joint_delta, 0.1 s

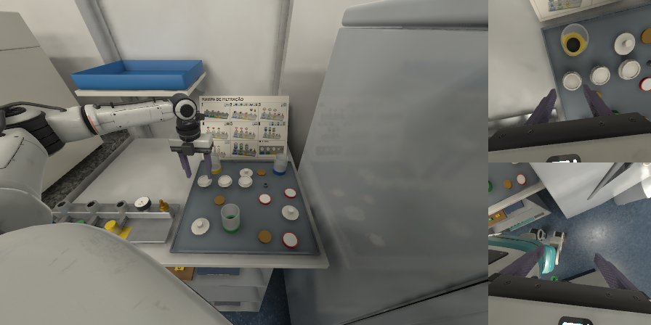R joints -10 112 71 141 152 -103 76, 161 -243 1179, 0 0 -100, 0 -100 0, 128. L joints 90 74 -93 100 90 -87 53, 430 418 946, -1 0 -100, 46 -89 0, 68. Torso joints 397. Base. Head 31 40. Camera 142 44 1376, 65 40 -64, 52 -85 0

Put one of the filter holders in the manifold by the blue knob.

R500500500500500500500500 L485475497472490519504500 B500500500
